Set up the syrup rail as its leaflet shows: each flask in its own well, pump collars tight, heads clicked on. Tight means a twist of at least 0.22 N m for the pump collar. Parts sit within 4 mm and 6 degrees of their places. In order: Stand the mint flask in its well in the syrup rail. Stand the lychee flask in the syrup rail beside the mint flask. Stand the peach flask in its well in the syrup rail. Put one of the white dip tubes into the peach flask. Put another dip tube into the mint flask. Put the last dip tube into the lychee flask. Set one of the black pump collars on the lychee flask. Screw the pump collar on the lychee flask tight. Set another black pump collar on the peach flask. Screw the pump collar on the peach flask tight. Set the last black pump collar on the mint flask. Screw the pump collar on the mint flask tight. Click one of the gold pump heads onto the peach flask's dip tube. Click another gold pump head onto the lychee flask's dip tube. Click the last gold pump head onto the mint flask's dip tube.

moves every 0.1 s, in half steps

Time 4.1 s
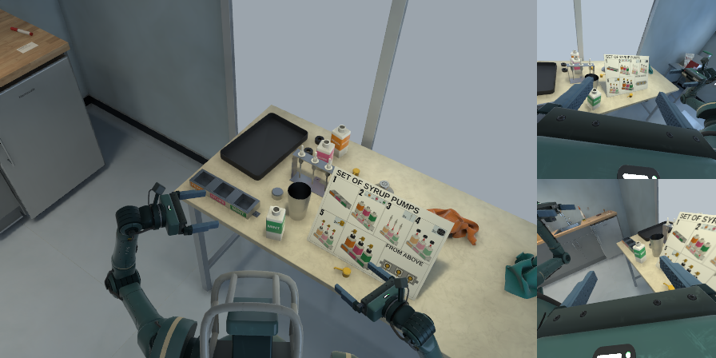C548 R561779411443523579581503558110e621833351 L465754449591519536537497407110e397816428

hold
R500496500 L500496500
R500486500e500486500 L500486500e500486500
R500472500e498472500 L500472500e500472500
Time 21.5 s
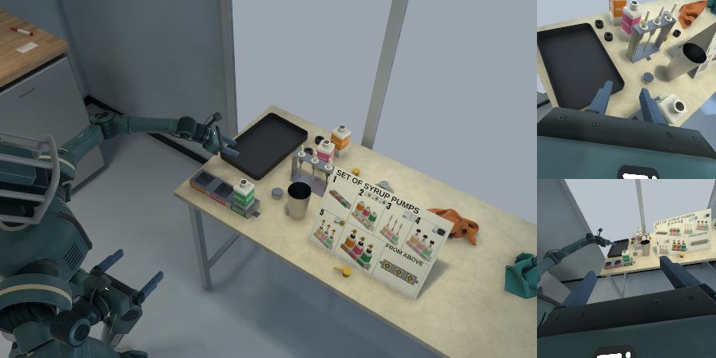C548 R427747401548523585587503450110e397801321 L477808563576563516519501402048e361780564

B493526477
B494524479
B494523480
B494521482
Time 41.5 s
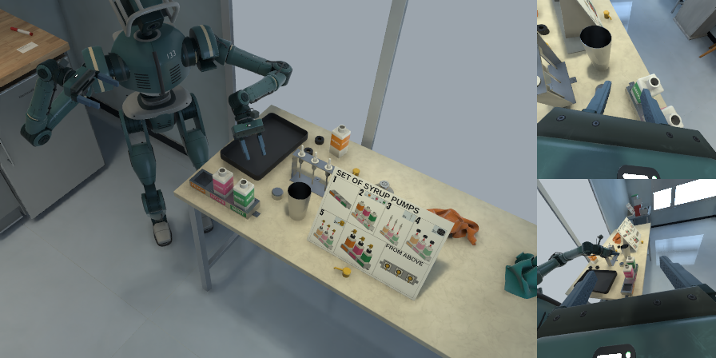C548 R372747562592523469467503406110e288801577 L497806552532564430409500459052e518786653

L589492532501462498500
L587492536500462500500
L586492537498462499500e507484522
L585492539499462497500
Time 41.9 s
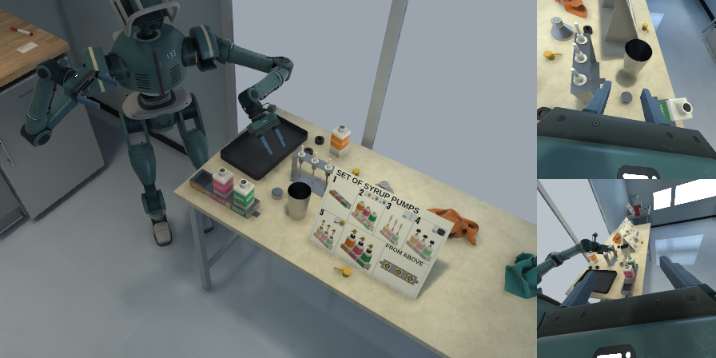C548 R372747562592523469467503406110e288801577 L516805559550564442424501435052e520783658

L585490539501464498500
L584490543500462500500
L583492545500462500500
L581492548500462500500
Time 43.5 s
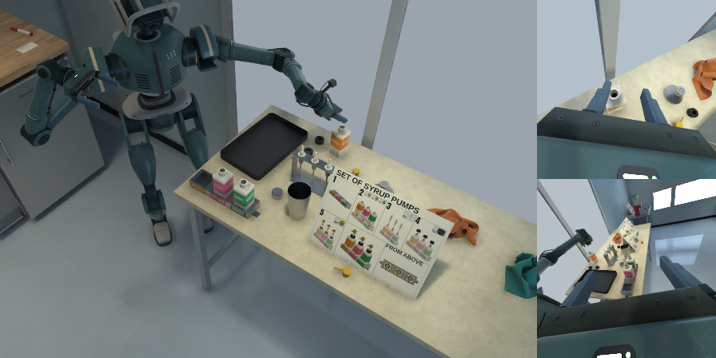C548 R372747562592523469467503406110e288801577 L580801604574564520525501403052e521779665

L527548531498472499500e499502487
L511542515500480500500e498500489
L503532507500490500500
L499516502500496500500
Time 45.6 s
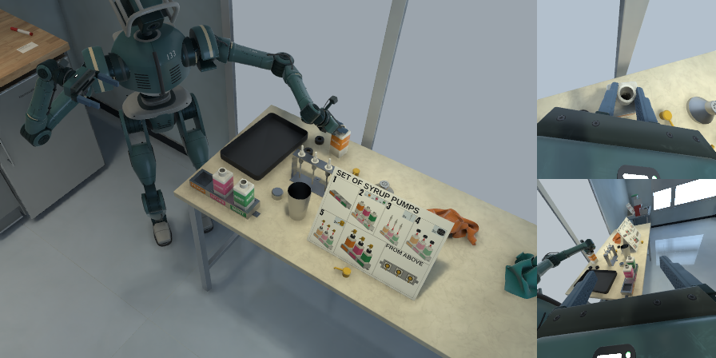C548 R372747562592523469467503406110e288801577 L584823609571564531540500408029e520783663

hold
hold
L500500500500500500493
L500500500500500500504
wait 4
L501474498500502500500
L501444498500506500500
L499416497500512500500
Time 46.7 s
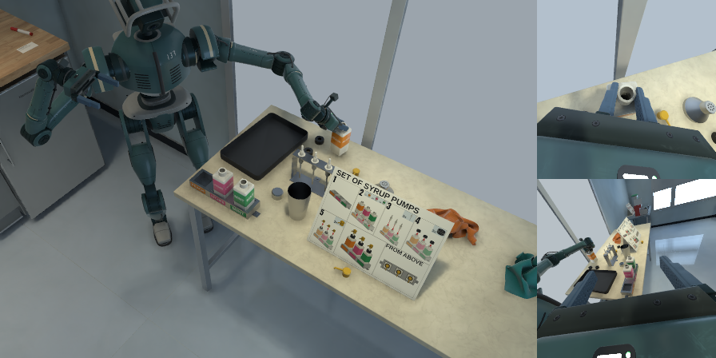C548 R373747562592523469467503406110e288801577 L584817609571563530538500408029e521781664

L497402493500518500500
L494392491500520500500
L488392489500520500500
L481392485500520500500
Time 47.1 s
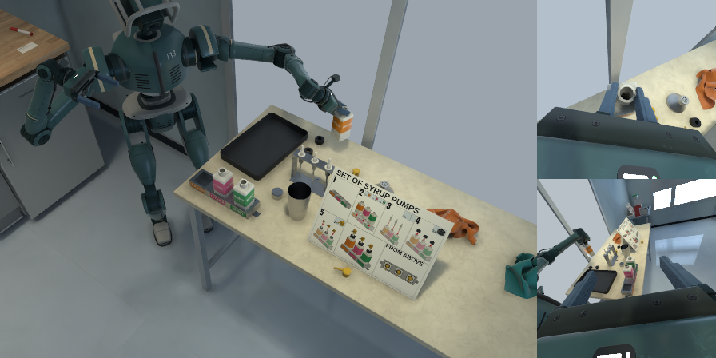C548 R372747562592523469467503406110e288801577 L582795607575563519525500403029e522775668

L476394481500520500500
L467400475500520500500
L455410467500520500500
L437428457500520500500e502472480
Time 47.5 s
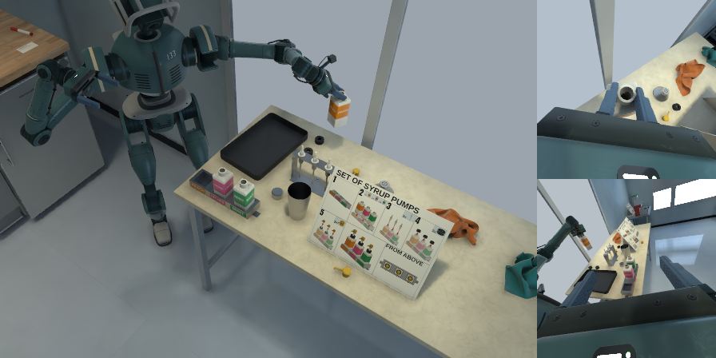C548 R372747562592523469467503406110e288801577 L575774602577563508510500401029e522770666

Re500498500 L420448450500520500500e500464483
L411474446500520500500e498470482
L408494444500520500500e498476479
L405504444500520500500e497480476
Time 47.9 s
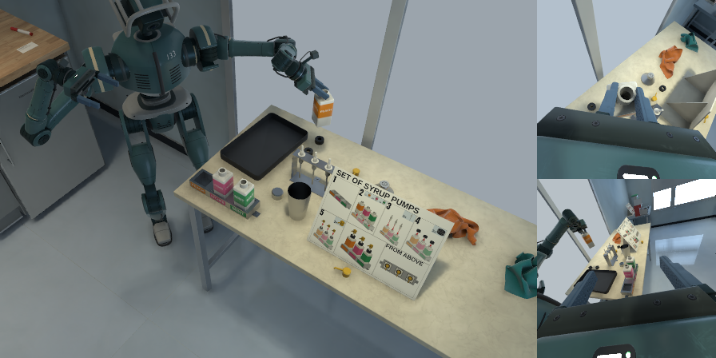C548 R372747562592523469467503406110e288801577 L556767591578563496495500400029e522763661

L404506446500520500500e497478476
L400508448500522500500e494466474
L400508451499520502500e492460473
L398506454499520502500e488456468
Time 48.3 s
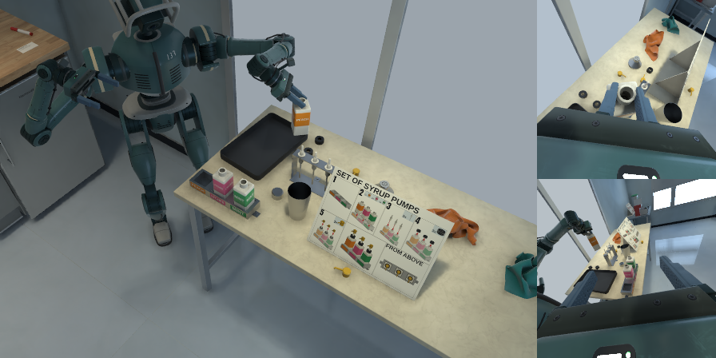C548 R372747562592523469467503406110e288801577 L537768582577563486481500402029e521757656

L397504456500520500500e484450463
L396506460502522501500e480448462
L395506462502522501500e477448460
L395506466499520502500e469442457
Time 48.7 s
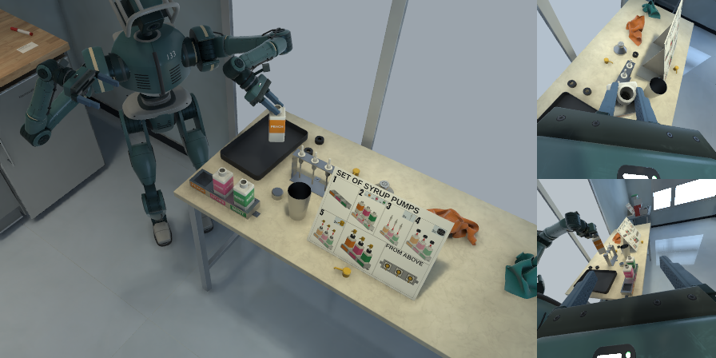C548 R372747562592523469467503406110e288801576 L515769573573563474466501406029e516746647

L393506468499520502500e463436458
L392506470500520500500e453428458
L390504473500520500500e451438454
L391504476500520500500e449446455
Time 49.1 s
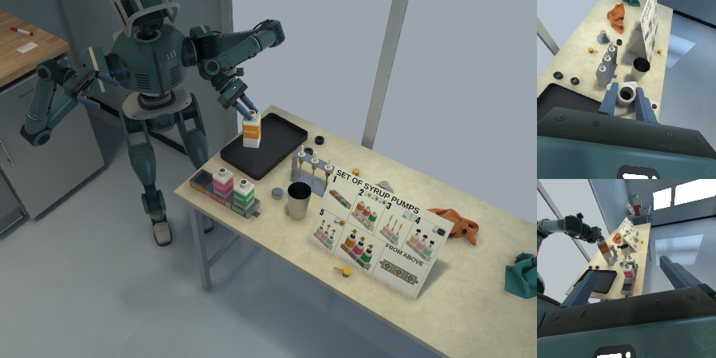C548 R372747562592523469467503406110e288801576 L489771566568563462451501413029e507732638

L391506478500522500500e444454454
L392510481500522500500e446468451
L390514483499520502500e448482445
L396532485501520503500e449496440
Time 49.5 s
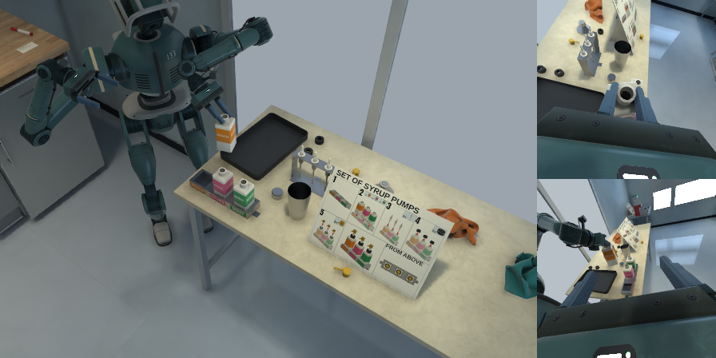C548 R372747562592523469467503406110e288801577 L468773563562563453439501420029e495724627

L405552486500522500500
L421572487500522500500
L439588490500520500500
L457598492500520500500
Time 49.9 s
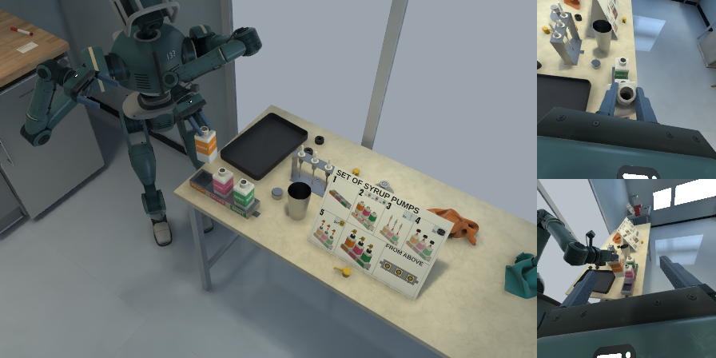C548 R372747562592523469467503406110e288801577 L448788560553563443427501432029e486729614

L472598495500520500500e486544464
L484586499500518500500e493538475
L491568499500514500500e498532482
L496548499502508501500
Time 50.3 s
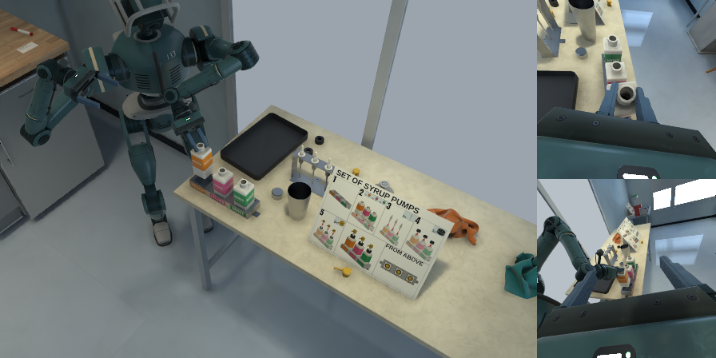C548 R372747562592523469467503406110e288801576 L443806559546563437419501442029e484738608

L498532499502504501500
L500516500500502500500
hold
hold
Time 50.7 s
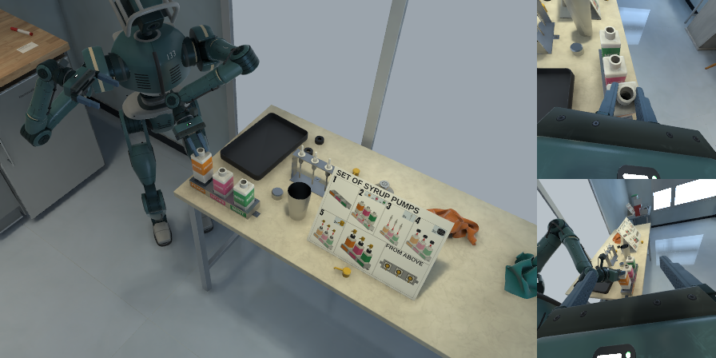C548 R372747562592523469467503406110e288801577 L443811559544563436418501443029e484740607

hold
L500510500
L499522497
L499530497
L500532500501500498500
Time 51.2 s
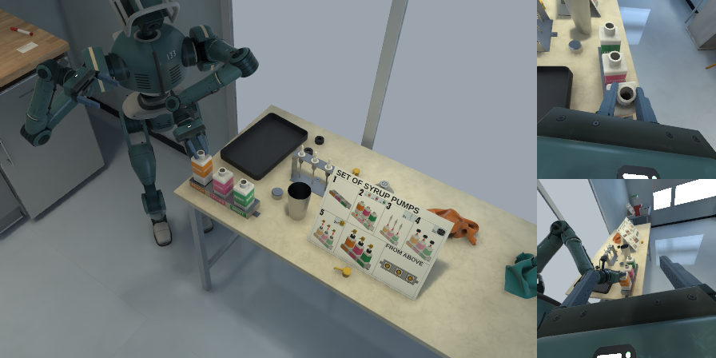C548 R372747562592523469467503406110e288801577 L443814559544563436418501443029e483743605

L500532500
L500530500
L500528500
L500524500e493510493
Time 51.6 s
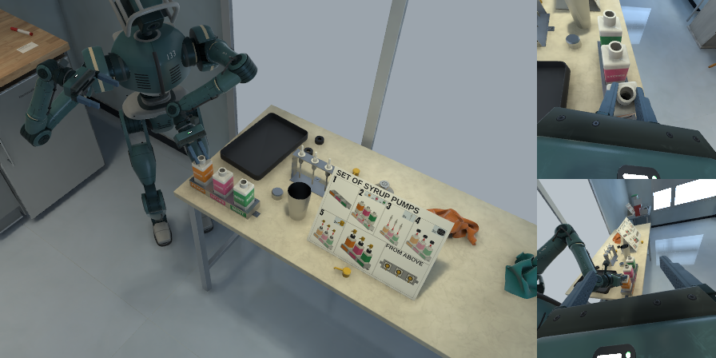C548 R372747562592523469467503406110e288801577 L443821559545563437418501443029e482747603

L500514500
L499508502
hold
hold
L500504500502500501519
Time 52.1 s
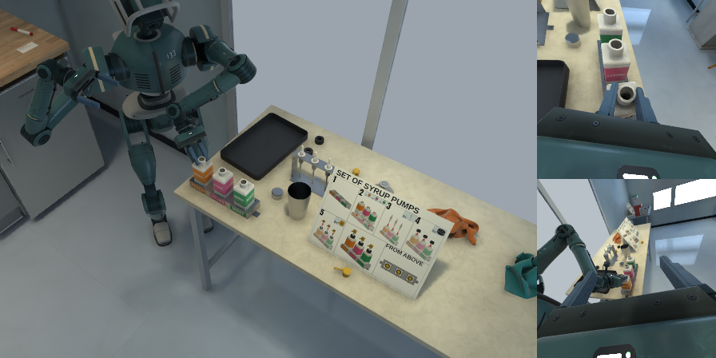C548 R372747562592523469467503406110e288801577 L443822559545562436418501443029e481747603

L500498500
L500476500
L506454499
L530444499
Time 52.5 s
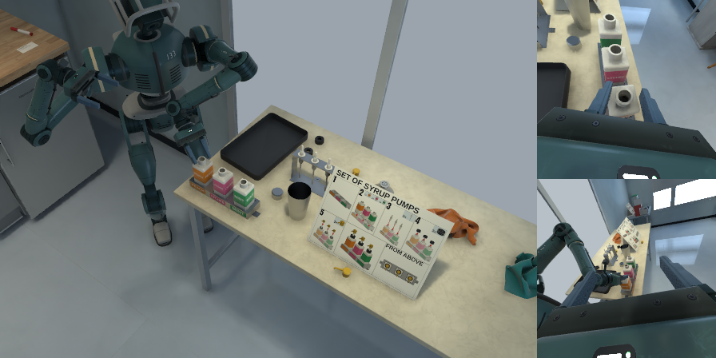C548 R372747562592523469467503406110e288801577 L444817559545563436418501443048e483744605

L561444496500498500482
L587458494500496500500e564468566
L599476493500496500500e563478570
L607484493498496499500
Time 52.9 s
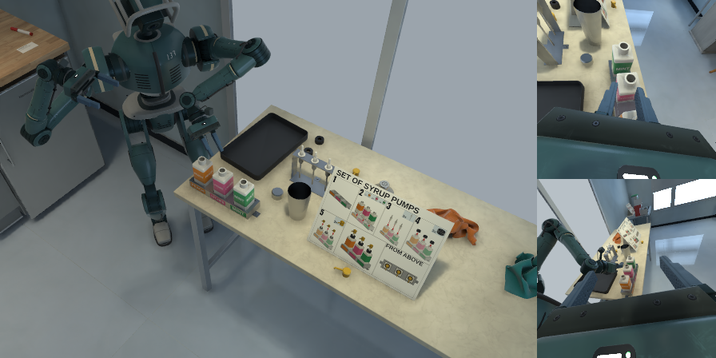C548 R372747562592523469467503406110e288801577 L457809557546563437419501442031e496738618

L608486494498494499500
L607488493
L606488490500496500500
L608488492500496500500e546526571
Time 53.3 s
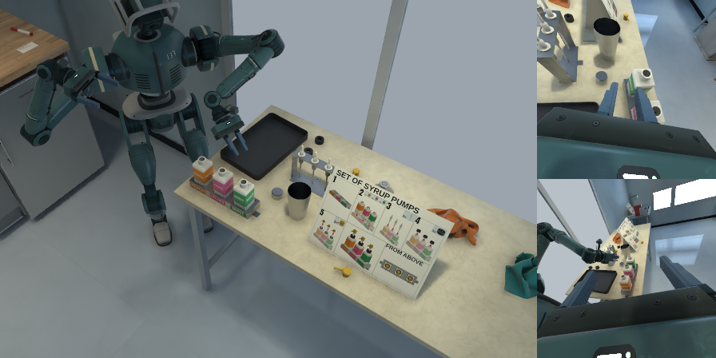C548 R372747562592523469467503406110e288801577 L480806555548562438420501439030e508740634

L607488493500494500500
L608488494
L607488493498496499500e530532559
L607488493498496499500
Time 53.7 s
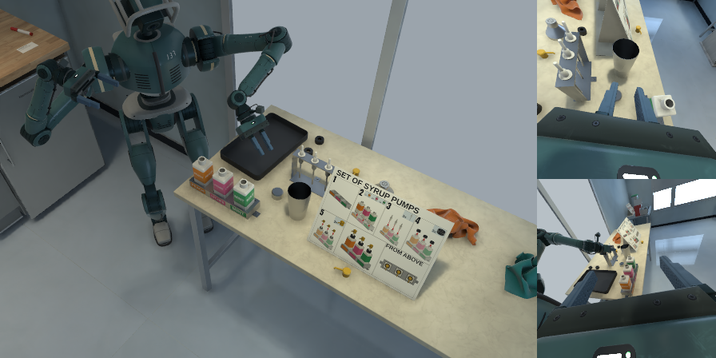C548 R372747562592523469467503406110e288801577 L503803553550562440422501437030e516746647

L607488493500496500500
L605486492500496500500
L607486493498494499500
L607488493
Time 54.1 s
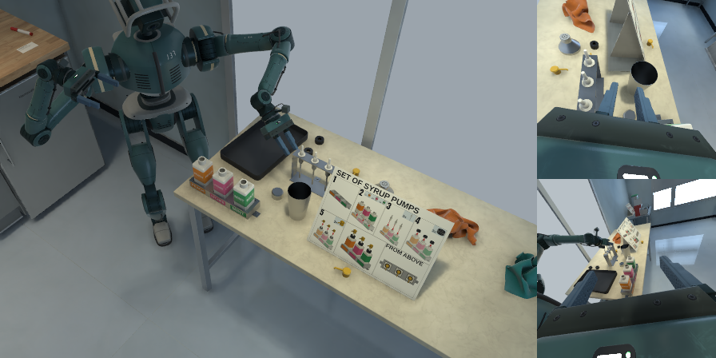C548 R372747562592523469467503406110e288801577 L529800551552562442425501434030e519749654

L607488493497496501500
L605488492497496501500
L604492494500496500500
L594502494500496500500
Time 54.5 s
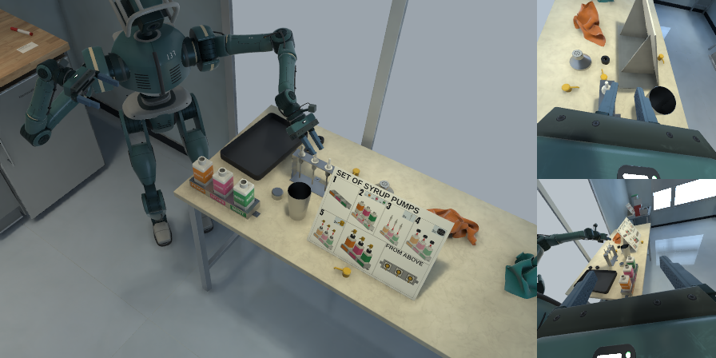C548 R372747562592523469467503406110e288801577 L549798549553562442427500432030e520751655

L576516496498496499500
L546526497
L518528498
L504518498
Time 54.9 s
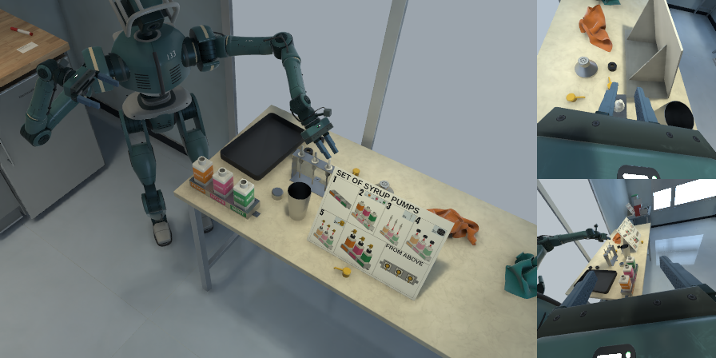C548 R372747562592523469467503406110e288801577 L563802548555561443428500431030e520754652

hold
hold
hold
L501516506501498498500
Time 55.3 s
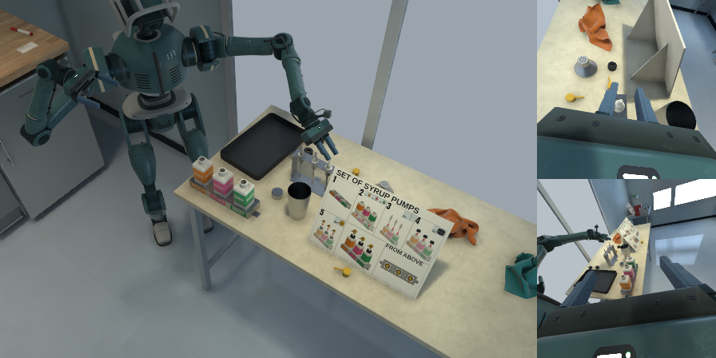C548 R372747562592523469467503406110e288801577 L563803548555561443428500430030e520755652

L502532508
L501542506500498500500
L502540501
L500534500
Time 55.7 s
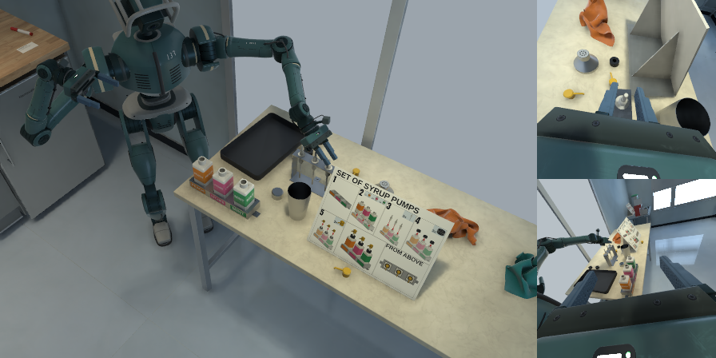C548 R372747562592523469467503406110e288801577 L564812549556561444429500430030e520758652

L500524500
L500514500
hold
hold
L500500500500500500476
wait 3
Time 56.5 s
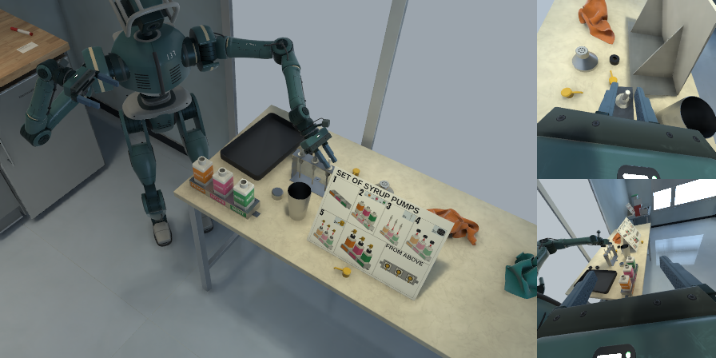C548 R372747562592523469467503406110e288801577 L564814549556561444429500430030e520759651

hold
hold
hold
hold
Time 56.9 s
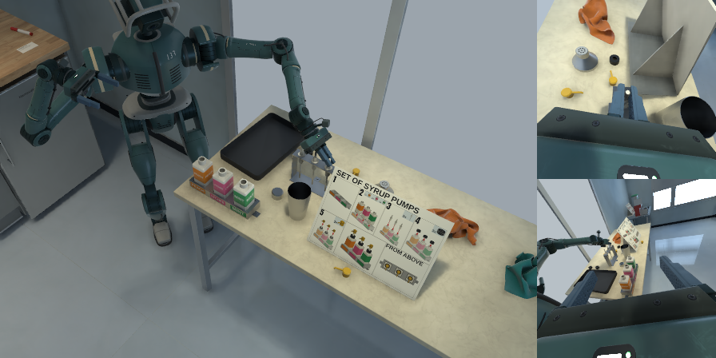C548 R372747562592523469467503406110e288801577 L564814549556561444429500430007e520759651

hold
hold
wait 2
L499478502
L500452500e499478504
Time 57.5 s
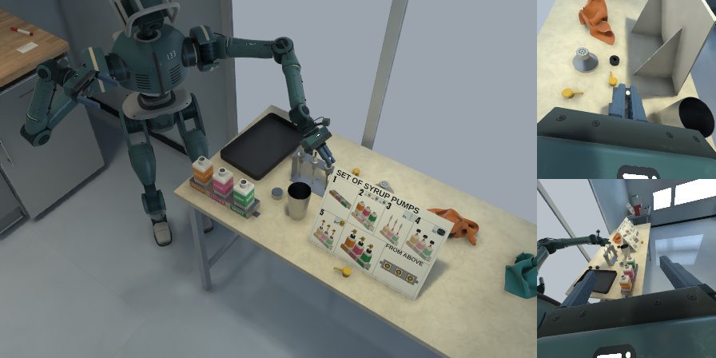C548 R373747562592523469467503406110e288801577 L564811549556561444429500430007e520759651

L498422499e497464508
L498406499
L500394500
L498392499
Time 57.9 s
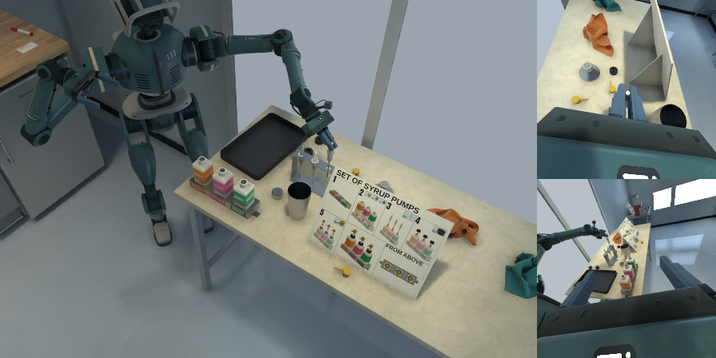C548 R372747562592523469467503406110e288801577 L564794549556561444429500430007e519752654

L486394500
L468406500500502500500
L437436503500506500500e494470515
L407466504500506500500
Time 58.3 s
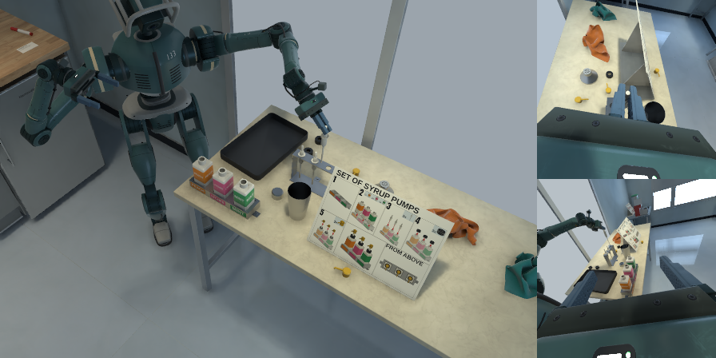C548 R372747562592523469467503406110e288801577 L554774550554561442427500432007e518745656

L393486507500506500500
L389492506500508500500
L389496506500508500500
L389498506500506500500e493482495
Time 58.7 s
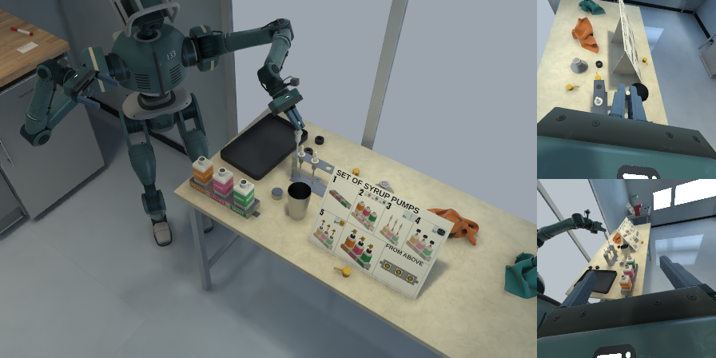C548 R372747562592523469467503406110e288801576 L530772552552561439424501435007e518743659

L389496506502506501500e491478489
L389496506502508501500e490478483
L389496506500508500500e487476477
L389496506500508500500e485474473
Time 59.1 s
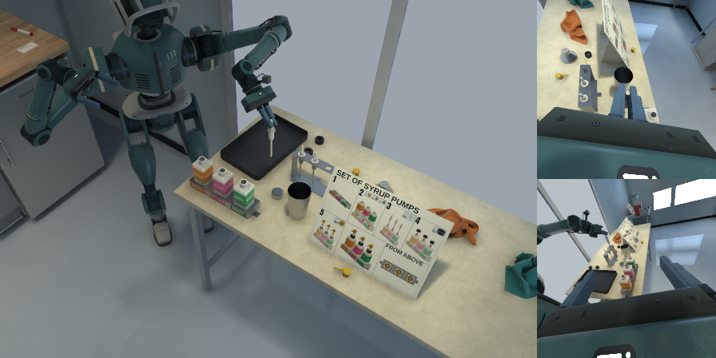C548 R372747562592523469467503406110e288801577 L506771554549561437420501439007e516738655

L387496505502508501500e481472465
L389496506502508501500e475468459
L389496506500506500500e470466452
L389496506500506500500e465464452
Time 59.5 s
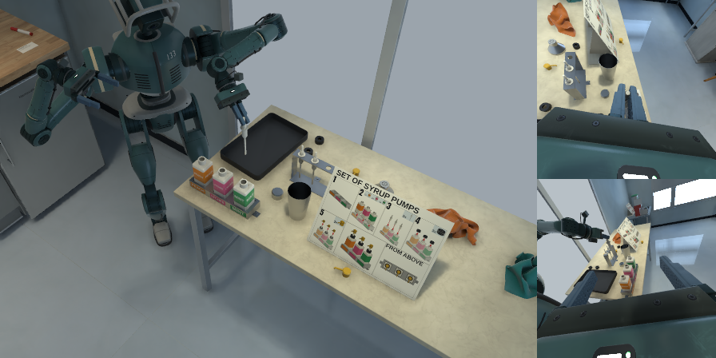C548 R372747562592523469467503406110e288801577 L482770556545561435417501444007e510731647

L389496506500508500500e460464448
L389496506502508501500e454464447
L389496506502508501500e446466444
L392498506500508500500e441468445
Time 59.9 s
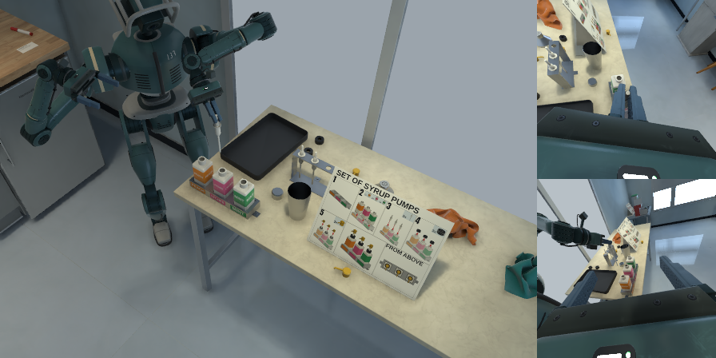C548 R372747562592523469467503406110e288801577 L458770558541561433414501449007e500723635

L402508505499506502500e443476446
L419520505500506500500e449486450
L449530504e466498465
L476530500500504500500e484506477
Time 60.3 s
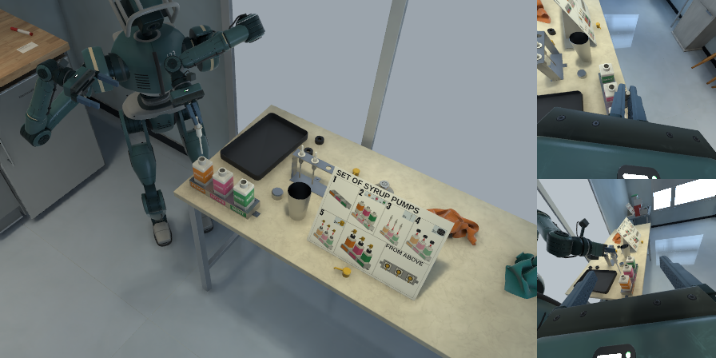C548 R372747562592523469467503406110e288801577 L443774559539561431413501451007e489720625

L493520500
hold
hold
hold
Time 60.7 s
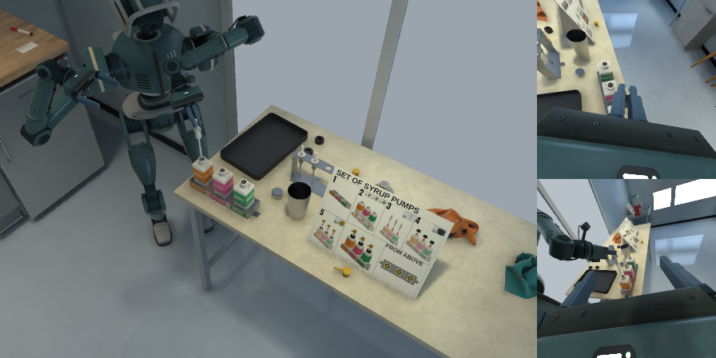C548 R372747562592523469467503406110e288801577 L443776559538561431412501452007e489721624

L502512497499500502500
L505526496
L505544496
L501556498
